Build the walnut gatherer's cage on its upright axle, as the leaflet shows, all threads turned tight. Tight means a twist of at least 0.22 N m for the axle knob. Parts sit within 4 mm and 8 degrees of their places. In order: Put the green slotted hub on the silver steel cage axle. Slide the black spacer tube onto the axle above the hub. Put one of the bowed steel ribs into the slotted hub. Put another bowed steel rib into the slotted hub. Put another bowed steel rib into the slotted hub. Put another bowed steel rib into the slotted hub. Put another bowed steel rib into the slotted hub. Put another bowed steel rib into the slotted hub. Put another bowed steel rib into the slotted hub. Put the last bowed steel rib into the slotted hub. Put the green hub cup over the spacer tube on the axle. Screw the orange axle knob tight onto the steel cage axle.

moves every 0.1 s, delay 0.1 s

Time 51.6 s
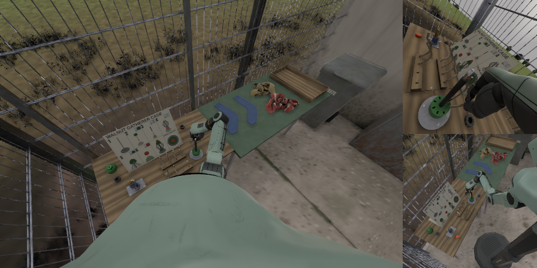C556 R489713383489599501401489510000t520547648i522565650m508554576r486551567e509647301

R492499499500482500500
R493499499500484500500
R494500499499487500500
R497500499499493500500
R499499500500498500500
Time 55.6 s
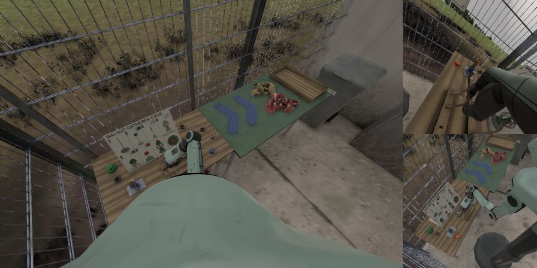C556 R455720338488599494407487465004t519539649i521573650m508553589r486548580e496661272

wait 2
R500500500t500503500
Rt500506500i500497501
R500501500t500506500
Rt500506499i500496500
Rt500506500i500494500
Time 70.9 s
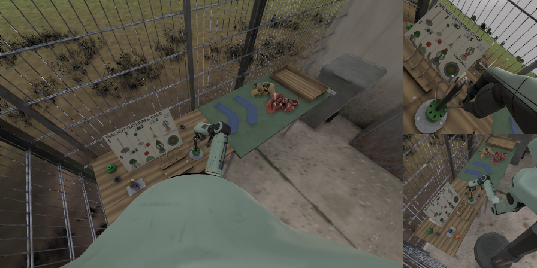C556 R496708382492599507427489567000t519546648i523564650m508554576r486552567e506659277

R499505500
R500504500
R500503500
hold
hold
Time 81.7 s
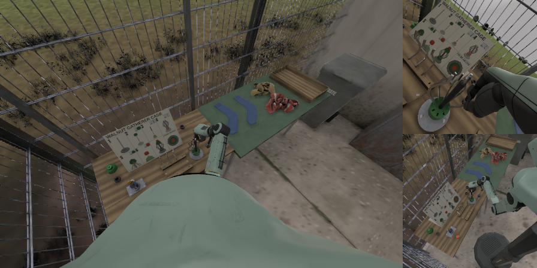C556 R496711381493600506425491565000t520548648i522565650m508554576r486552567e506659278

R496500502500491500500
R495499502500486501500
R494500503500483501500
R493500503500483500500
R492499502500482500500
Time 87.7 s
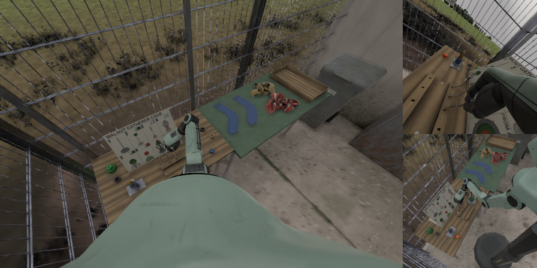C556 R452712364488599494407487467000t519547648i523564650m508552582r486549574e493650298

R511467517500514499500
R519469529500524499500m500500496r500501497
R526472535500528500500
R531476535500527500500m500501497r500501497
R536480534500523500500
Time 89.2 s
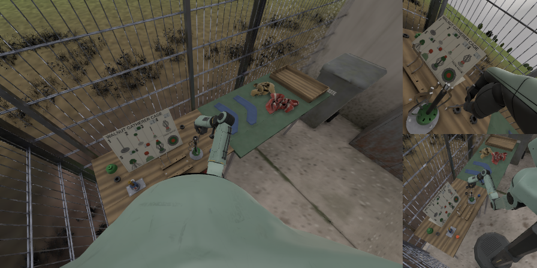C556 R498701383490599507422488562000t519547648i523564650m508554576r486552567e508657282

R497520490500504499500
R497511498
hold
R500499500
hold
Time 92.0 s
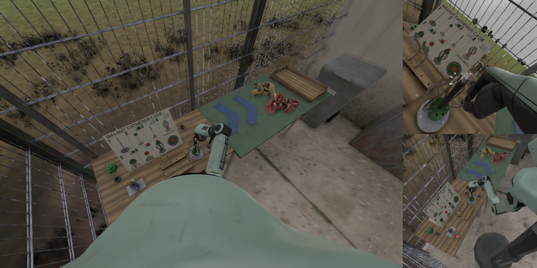C556 R496710381491599508425488565000t520547648i523564650m508554576r486552567e506659278

hold
hold
hold
hold
R500502500
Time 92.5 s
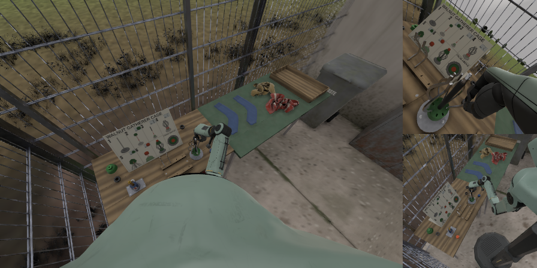C556 R496710381491599508425488565000t520547648i523564650m508554576r486552567e506659278

R500504500
R500503500
R500502500500499500500t504513496
R498501501500496500500
R497500502500492500500
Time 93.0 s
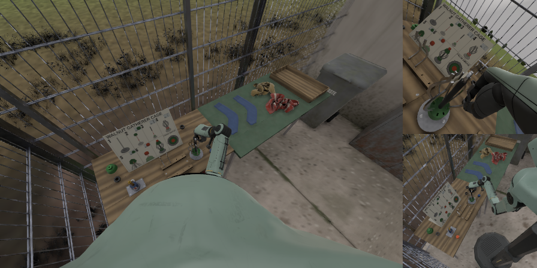C556 R496712381491599507424488564000t520547648i523564650m508554576r486552567e507659279

R495500502500487500500
R494500503500484500500
R493500503499482500500
R492499502499482500500
R492499501500482500500
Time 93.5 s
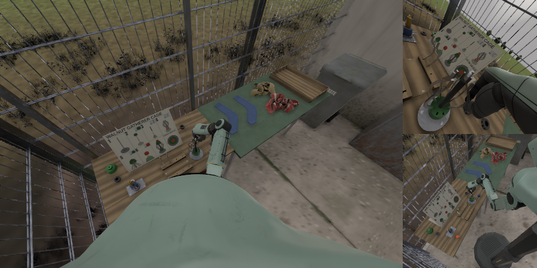C556 R493712382489599504409489540000t521547648i523564650m508554576r486552567e509654290

R492500501500482500500
R492500501500483500500
R492499500500483500500
R492499500499483500500
R493500499499483500500
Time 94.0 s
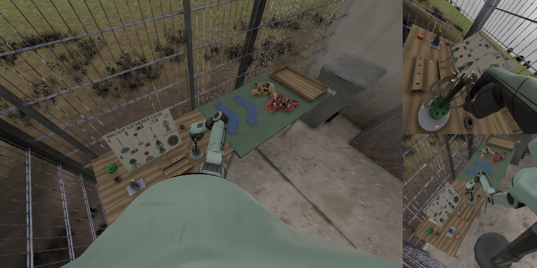C556 R489712382489599501401489507000t521547648i523564650m508554576r486552567e509646303

R494500499500484500500
R494500499500487500500
R497499499500493500500
R499499499
hold
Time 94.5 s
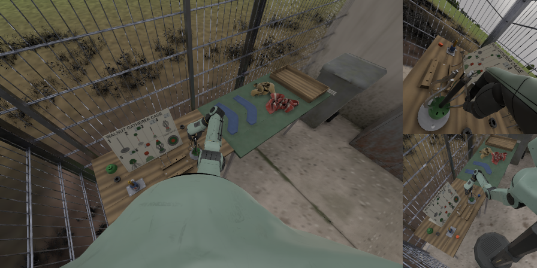C556 R486712382489599498402489485000t521547648i523564650m508554576r486552567e508641309

hold
R500501500t502510497i501490497
Rt500503499i500497499
Rt500499500i500500499
Ri501500500
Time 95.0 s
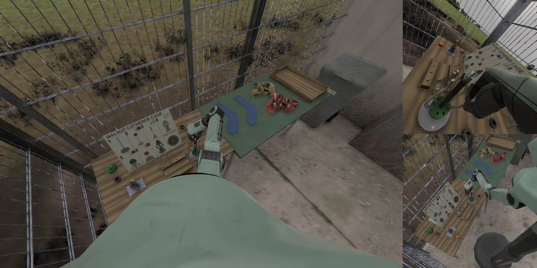C556 R486712382489599498402489485000t520546648i522565650m508554576r486552567e508641309

Rt501499500i501501500
R500500500i500501500
R500499502t500497500i499503500
R499497504t500495500i499506500m500499503r500499504
R495492508500499500500t499495500m500500505r500499506
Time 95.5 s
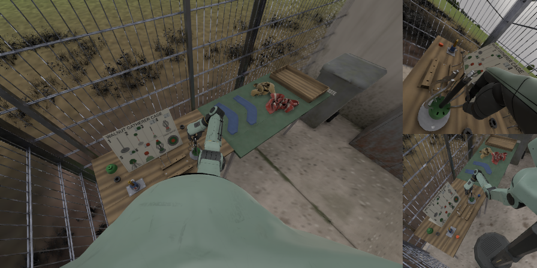C556 R486712382489599498402489485000t520543648i522568650m508554576r486552567e508641310

R489488511t499498500i499504500m500499509r500499507
R476489507499498500500m500500506r500499507
R463492498499496500500m500501504r500499506
R456497487500495500500m500500503r500498504
R455503478500495501500m500500503r500499502
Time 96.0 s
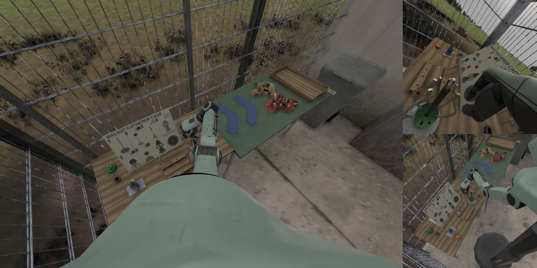C556 R473707384489599497403489481004t519540648i521573650m508554585r486549578e501640311

R456507472500495501500
R457508471500495501500m500500502r500500501
R459511469499495501500
R461513469499495501500m500499502
R469515470499494501500
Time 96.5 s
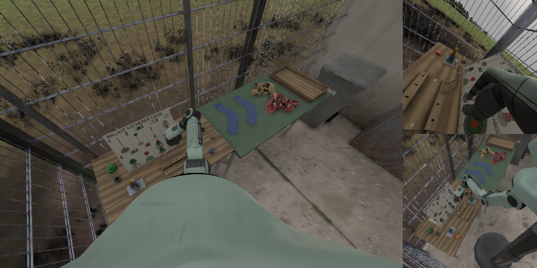C556 R449711368489599495405488471004t519540648i521573650m508553589r486548580e491649299

R478517473499494501500
R491517481
R500516489
R503509496
hold
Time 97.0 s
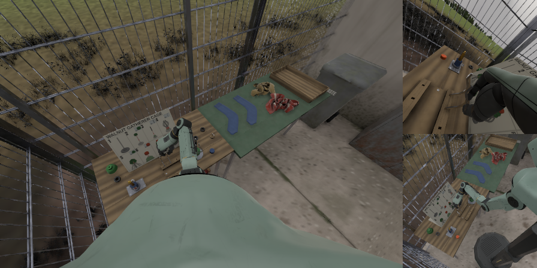C556 R442720358489599493407487466003t519540648i521573650m508552590r486548580e489652294

hold
hold
R500500500
hold
hold
R500501500t500502500i500497500
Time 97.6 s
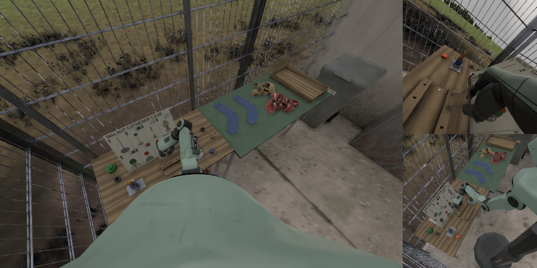C556 R442720358488599493407487466003t519540648i521573650m508552590r486548580e489652294

Rt500504500i500495500
Ri501495500
Rt500504500i501495500
Rt500503500i501495500
Rt500503500i500495500
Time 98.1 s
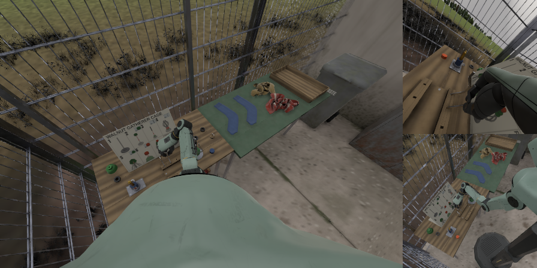C556 R442721358488599493407487466000t520545648i522566651m508552590r486548580e490652294

Rt500499500i500498500
Rt501505498i501494497m500500499r500500499
Rt501511496i502489495m500499496r500500496
R500499500t502516495i503486494
R500489500t501514495i502487495m500500496r500500496
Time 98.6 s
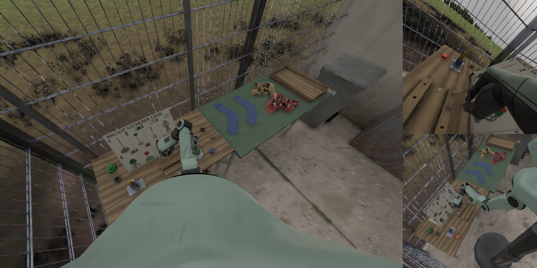C556 R442720358488599493407487466000t519546648i523564650m508552586r486548577e490652294

R500479500501500500500m500500496r500500497
R501473501m500500496r500500497
R503470504500503500500m500500496r500501497
R512472515499510500500
R521477526499516500500t502512496m500500496r500501497
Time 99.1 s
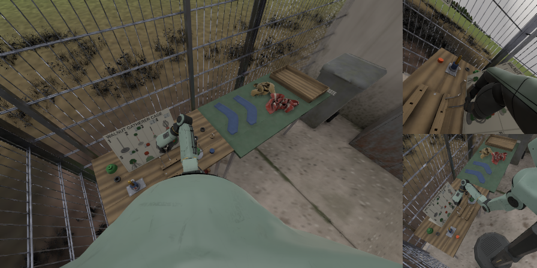C556 R444706361488599495405487472000t519547648i522564650m508552581r486549572e491653292

R527480535500521500500
R530483538500524500500m500501497r500501497
R532486537500523499500
R534487536501520499500
R536490536501517500500m500501499r500501499
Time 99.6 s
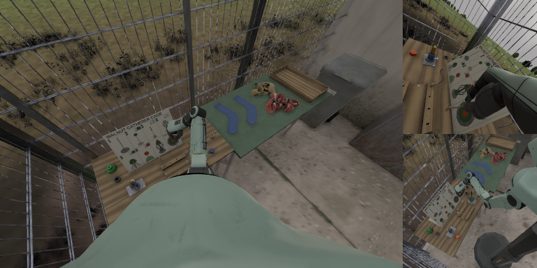C556 R461697381488599500402488513000t519547648i522564650m508553577r486551568e498651297

R539493534500513500500
R542495530500507499500
R544498526501503499500
R544502517501504499500
R542504507501507499500
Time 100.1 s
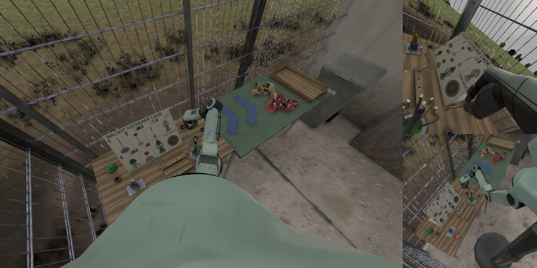C556 R484695396488599502405488527000t519547648i522564650m508554576r486551568e508643307

R534507491500514499500
R525510477500520499500
R516513469501522499500
R510514467501522500500
R504516473500517500500
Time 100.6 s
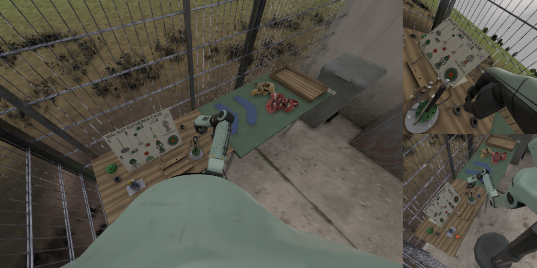C556 R498701385490599506420488559000t519547648i522564650m508554576r486551568e509656285

R500516484500510499500
R498512494500505499500
hold
R500501500
hold
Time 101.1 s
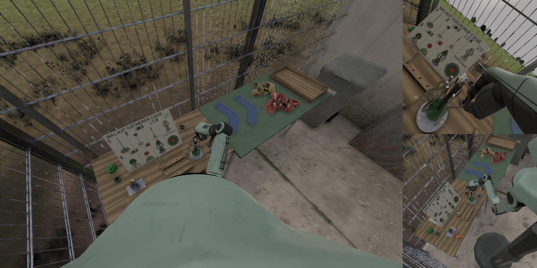C556 R498706380491599508426488567000t519547648i522564650m508554576r486551568e506659277

hold
Rt503513496
hold
hold
R499503501499500500500
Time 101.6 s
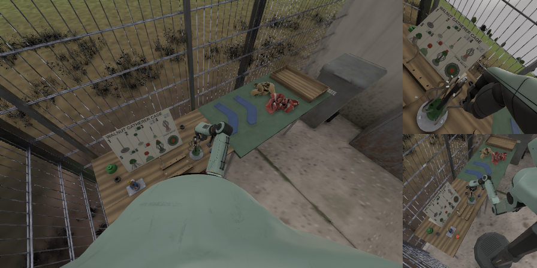C556 R498706380491599507426488566000t520547648i522564650m508554576r486551568e506659277

R497506502498500501500
R497506502
R498506502
R499506501
R500505500
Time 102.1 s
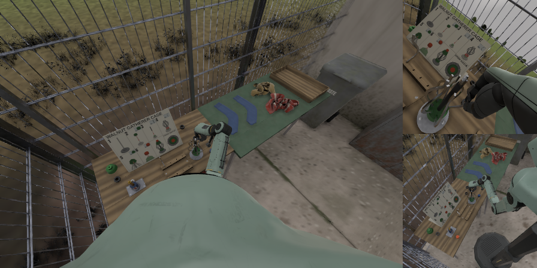C556 R497710381490599506426489567000t520547648i522564650m508554576r486551568e507659278

R500504499
hold
R500501500
hold
hold
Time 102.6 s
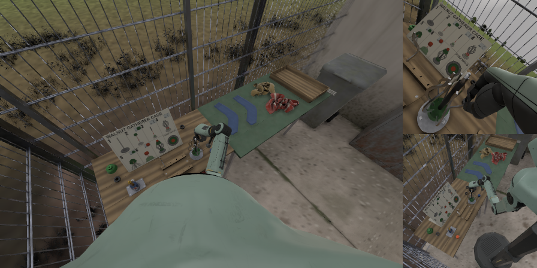C556 R497711381490599506426489567000t520547648i522564650m508554576r486551568e507659278

hold
R500501500
R500504500
R500504500
R499503500
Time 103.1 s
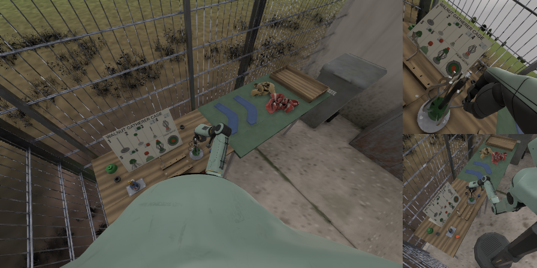C556 R497712381490599506426489567000t520547648i522564650m508554576r486551568e507659278

R498501501500496500500
R496500501500491500500
R495499503500487500500
R493500504500484500500
R492500503500482500500
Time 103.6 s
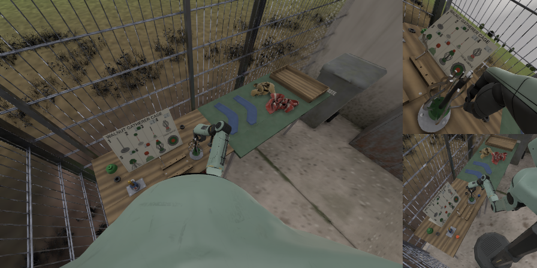C556 R494712382489599504415489552000t520547648i522564650m508554576r486551568e508656285

R492499502500482500500
R492499501500482500500
R492500501499482500500
R492500501499483500500
R492499500500483500500
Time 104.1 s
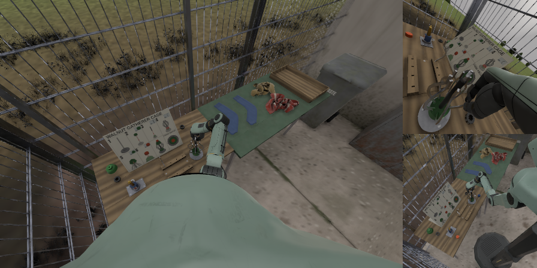C556 R490713383489599500403489520000t520547648i522564650m508554576r486551568e509649299

R492499499500482500500
R492500499500482500500
R493500499500484500500
R494499499499487500500
R497499499499493500500
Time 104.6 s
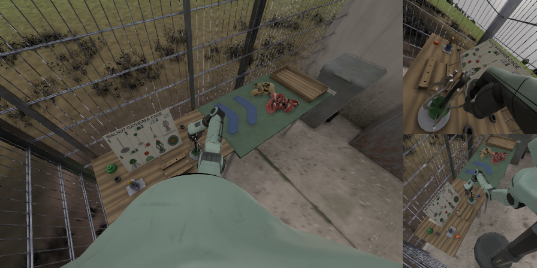C556 R486712382490599497401489488000t520547648i522564650m508554576r486551568e508641310

R499500499500498500500
hold
hold
Rt501507498i501493498
R500501501t500501500i500499500
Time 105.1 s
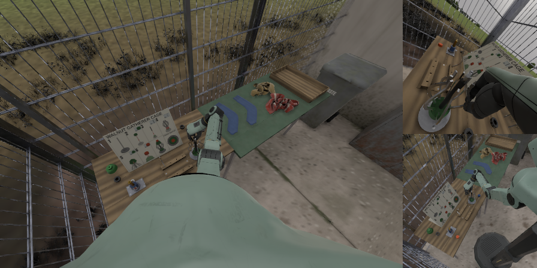C556 R486712382490599496401489487000t520547648i522564650m508554576r486551568e508641310

Rt500499500i500501500
hold
Rt500499499i500501499
Rt500499500
R499499501t500495500i499505500m500500501r500500501
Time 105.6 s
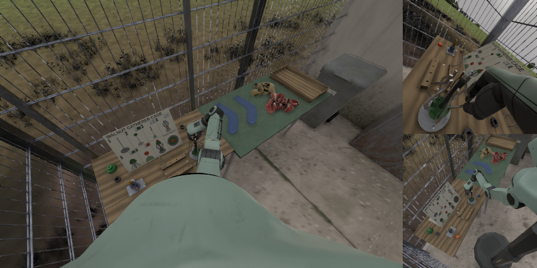C556 R486713382490599496401489487000t519544648i522566650m508554576r486551568e508640311

R498497504t500495500i499506500m500501504r500498505
R495492509t500496500m500500506r500499506
R490488511t500499501m500499509r500499506
R478487505500499500500i500501501r500499506
R466489497500498500500m500500503r500499505
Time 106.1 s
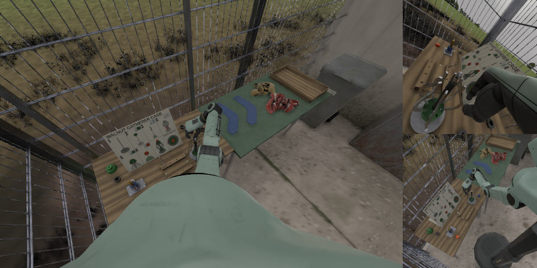C556 R480708386490599496402489486004t519539649i521572650m508553586r486549576e506638313

R458494486500497500500m500500503r500499504
R455499477500496501500
R455503472500495501500
R457505471500495501500m500500502
R458506471500495501500
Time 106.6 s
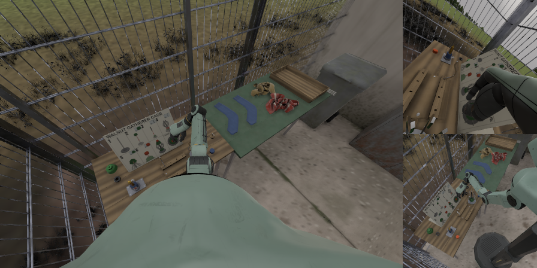C556 R456708374490599496403489478004t519540649i521572651m508553589r486548579e495647303

R458508470500494501500
R459509469500494502500
R461512468499494502500
R468516470499495501500
R478518474500496501500
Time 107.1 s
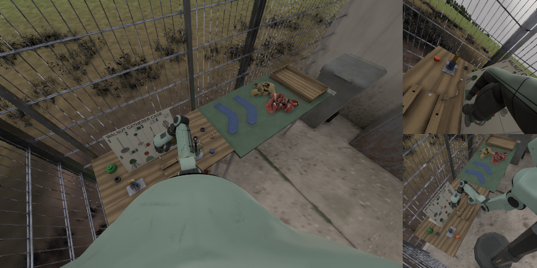C556 R435714357489599494406488468004t519540649i521572651m508553590r486548579e487653292

R490518482
R500516490500499501500
R503509496
R501503499
R500500500
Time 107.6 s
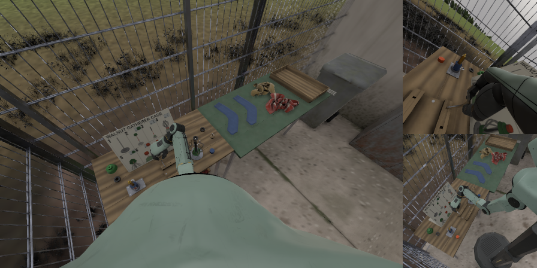C556 R432720351488599494407487466004t519540649i521572651m508553590r486548579e487655288

hold
hold
hold
R500501500t500505500i500495500
Rt500506500i500494500
Rt500506500i501493500
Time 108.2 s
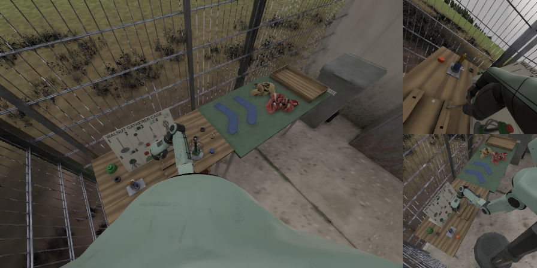C556 R432720351488599494407487466000t519543649i521569651m508553590r486548579e487655288

R500500499t500506500i501493500
hold
Rt501506497i501493497m500500499r500500499
R501501500t502512495i502488495m500499496r500500496
R501499500t503517493i503486494
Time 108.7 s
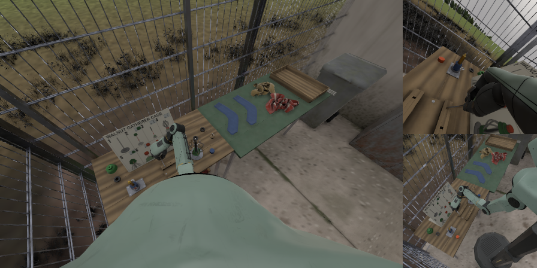C556 R432720351488599494407487466000t519544649i522562650m508553588r486548578e487655288

R500489500t503519493i502489495m500500496r500500496
R500479501t503517494i502490495m500500496r500500497
R502471502500501500500m500500496r500500497
R505468505500504500500t503518494m500500496r500501497
R515470515500512500500
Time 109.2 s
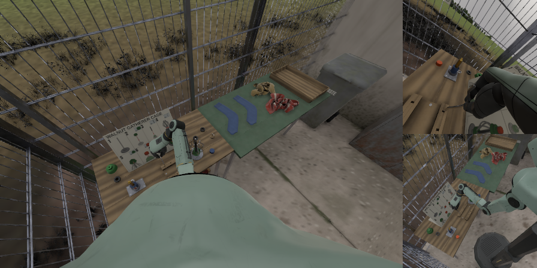C556 R433709352488599495406487468000t519547648i523564650m508552582r486549572e488656286

R526473525500519499500t502514495i501486494m500500496r500501497
R532476531500524500500
R535479534500526500500i502484494m500500497r500501497
R537482534500525499500
R538483534500524499500t504514496i503485495m500501498r500502498
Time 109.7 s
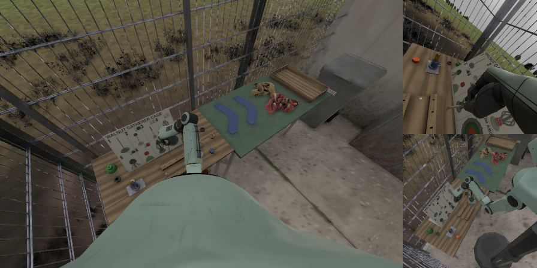C556 R451696369488599500401488511000t519548648i522565650m508552577r486550568e495656286

R539485534500522499500
R540487534501520499500
R542489533501518499500
R543491531500517500500
R545493528501516499500
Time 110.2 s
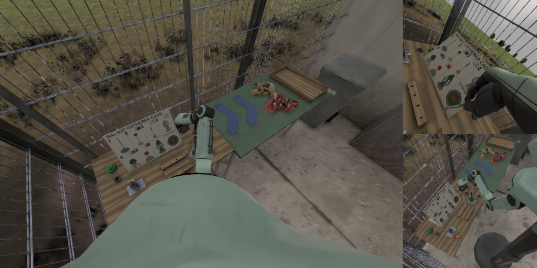C556 R474689387489599504413488547000t520548648i523565651m508553576r486552567e502654292

R546496523501515499500
R543500513501512499500
R539506501500509499500
R531514484500506499500
R522521471
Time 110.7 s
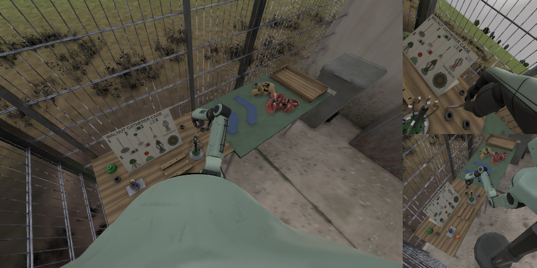C556 R496691391491599506424489564000t520548648i523565651m508553576r486552567e508654289

R510528470
R501533477
R496529487
R494521495
R495510499
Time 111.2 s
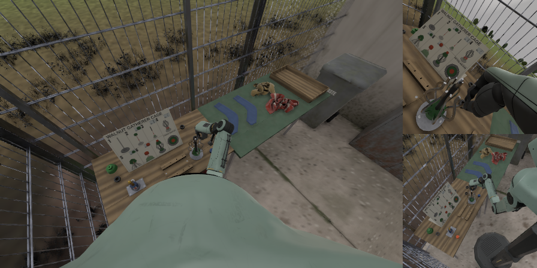C556 R498706381491599507424489564000t520548648i523565651m508553576r486552567e507659279

R498503499
R500500500500501500500
hold
hold
R500500500502501500500
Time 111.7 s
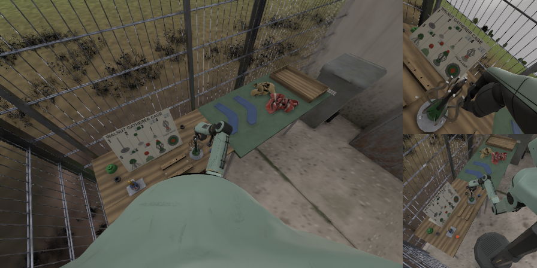C556 R497706381491599507425489565000t520548648i523565651m508553576r486552567e507659278

R501501500503502500500t504514495i501485494m500501500
R500502500502502500500
R499503500
R499504500501500500500
R499505501
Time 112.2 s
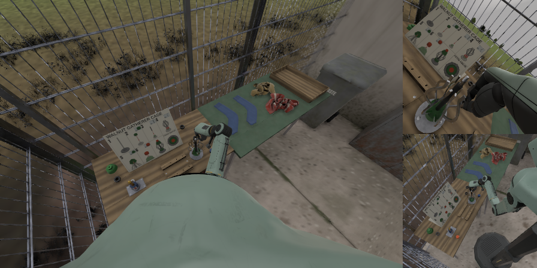C556 R497708381491599510426487566000t520547649i522565650m508554576r486552567e506660276

R499505501
R499505500
R499504500
R499505499
hold
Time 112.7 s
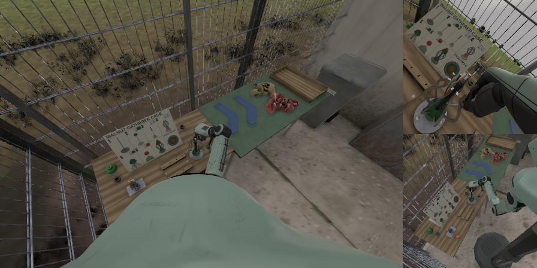C556 R497710382491599511426486566000t520548648i522565650m508554576r486552567e506660276

hold
hold
R500497499
R500494499501500499500
R501491498506497495500
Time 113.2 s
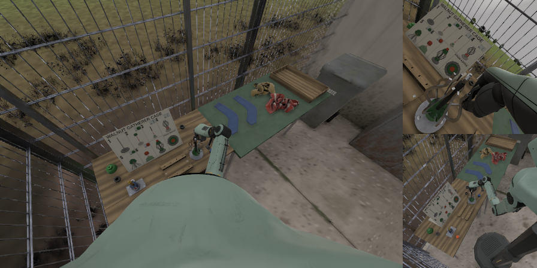C556 R497709381492599511426486566000t520548648i522565650m508554576r486552567e506660275

R502491496510493491500
R501495497507495493500
R499499500
R499501501
hold
